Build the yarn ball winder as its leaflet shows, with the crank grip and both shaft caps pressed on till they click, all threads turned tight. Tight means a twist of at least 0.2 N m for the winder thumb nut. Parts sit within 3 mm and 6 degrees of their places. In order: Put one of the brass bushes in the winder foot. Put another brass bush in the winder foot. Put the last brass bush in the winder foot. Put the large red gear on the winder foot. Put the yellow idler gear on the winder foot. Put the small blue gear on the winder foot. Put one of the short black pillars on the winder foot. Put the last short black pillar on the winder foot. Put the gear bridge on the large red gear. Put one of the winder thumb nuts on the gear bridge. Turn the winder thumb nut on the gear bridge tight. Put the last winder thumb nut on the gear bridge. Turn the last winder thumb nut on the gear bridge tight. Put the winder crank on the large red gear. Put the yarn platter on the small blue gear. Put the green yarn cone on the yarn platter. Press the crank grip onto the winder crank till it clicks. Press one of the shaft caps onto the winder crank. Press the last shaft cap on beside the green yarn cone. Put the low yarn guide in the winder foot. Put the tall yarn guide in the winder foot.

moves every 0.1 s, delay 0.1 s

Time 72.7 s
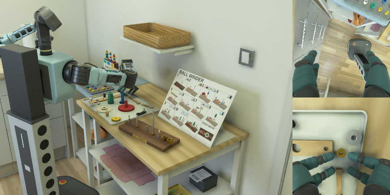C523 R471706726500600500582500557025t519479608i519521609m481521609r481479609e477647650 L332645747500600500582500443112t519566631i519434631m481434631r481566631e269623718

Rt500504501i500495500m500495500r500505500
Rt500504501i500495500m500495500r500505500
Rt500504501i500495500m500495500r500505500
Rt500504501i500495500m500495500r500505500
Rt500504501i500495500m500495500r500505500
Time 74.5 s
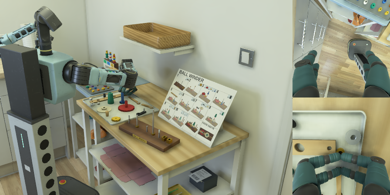C523 R471703726500600501583500556000t519493606i519506605m481506607r481494607e478646649 L332645747500600500582500443112t519566631i519434631m481434631r481566631e269623718

R511456467500534500500t500502503i500499504m500498502r500502502
R517452449500545500500t500502503i500499504
R522457432500554500500t500500502i500502503m500500501r500500501
R524465425500556500500t500502498i500497498m500495497r500505497
R518478441499543501500t500503497i500495496m500493495r500507495
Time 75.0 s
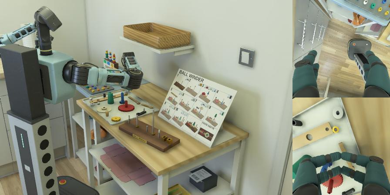C523 R476689711501600502599499512000t519493610i519507609m481507610r481493610e485642638 L332645747500600500582500443112t519566631i519434631m481434631r481566631e269623718

R511489463t500502498i500497498m500496497r500504497
Rt500501499
Rm500497498r500503498
hold
Rm500498498r500503498
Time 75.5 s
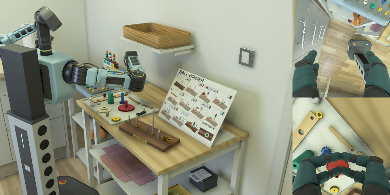C523 R480685700500600500598500482000t519493609i519506608m481506610r481494610e489640624 L332645747500600500582500443112t519566631i519434631m481434631r481566631e269623718

R499499499i500499499r500502498
R495497506t500498500i500502500m500501499r500499499
R488494516t500491500i500509500m500509499r500491499
R479498532500501500500t500486501i500514501m500515500r500485500
R471505547500503500500i500513501m500514500r500486500
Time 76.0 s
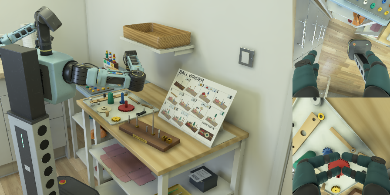C523 R477684703500600500598500482011t519485609i519513609m481513609r481487609e488640629 L332644747500600500582500443112t519566631i519434631m481434631r481566631e269623718

R469519555500505500500t500493500
R471532556501506500500i500504500m500504500
R478541547501506500500m500501500
R486543534501505499500
R492538520m500499500r500501500
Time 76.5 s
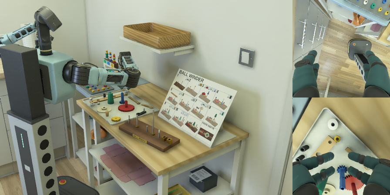C523 R468693721499600499597500476026t519478609i519521609m481522609r481478609e481643645 L332645747500600500582500443112t519566631i519434631m481434631r481566631e269623718

R497530510
R499520504
hold
hold
hold
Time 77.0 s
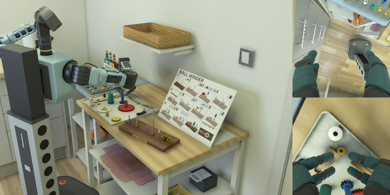C523 R467703725500600499597500474027t519478609i519521609m481521609r481479609e477647650 L332645747500600500582500443112t519566631i519434631m481434631r481566631e269623718

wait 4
R501500498
hold
hold
hold
R500503498
R500506498501500501500
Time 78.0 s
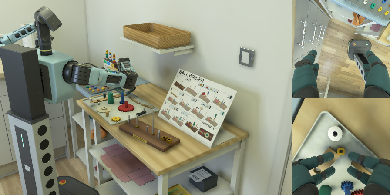C523 R467703725500600500597499474027t519478609i519521609m481521609r481479609e477647649 L332645747500600500582500443112t519566631i519434631m481434631r481566631e269623718

R500508498
R500508499
R500506499
hold
hold
